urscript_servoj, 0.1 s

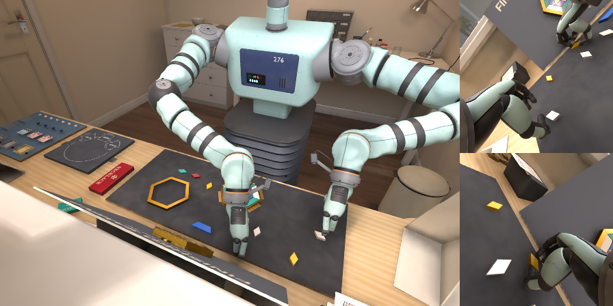R joints 88 17 -88 75 57 -64 92, 569 98 10, 3 1 -100, 93 37 3, 13, tips 14 21 91, 14 58 92, 6 36 62. L joints 52 83 -64 133 48 -73 104, 457 274 54, 4 0 -100, -100 -3 -4, 16, tips 14 -20 91, 14 -59 92, 5 -37 62. Torso joints 171. Base. Camera 891 210 543, -74 -33 -59, -41 91 1
servoj([1.5434, 0.3035, -1.5399, 1.3031, 1.0029, -1.1115, 1.6038]) # right
rq_move(213) # right
set_thumb([0.014, 0.021, 0.091]) # right
set_index([0.014, 0.058, 0.092]) # right
set_middle([0.006, 0.036, 0.062]) # right
servoj([0.9126, 1.4549, -1.1189, 2.3164, 0.8421, -1.2697, 1.8196]) # left
rq_move(206) # left
set_thumb([0.014, -0.020, 0.091]) # left
set_index([0.014, -0.059, 0.092]) # left
set_middle([0.005, -0.037, 0.062]) # left
set_torso([0.171])
set_base([0.000, 0.000, 0.0000])

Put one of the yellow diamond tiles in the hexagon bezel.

servoj([1.5383, 0.3002, -1.5412, 1.2969, 0.9959, -1.1065, 1.6032]) # right
rq_move(231) # right
set_thumb([0.015, 0.024, 0.091]) # right
set_index([0.015, 0.052, 0.092]) # right
set_middle([0.006, 0.036, 0.061]) # right
rq_move(205) # left
set_base([0.000, 0.000, -0.0002])
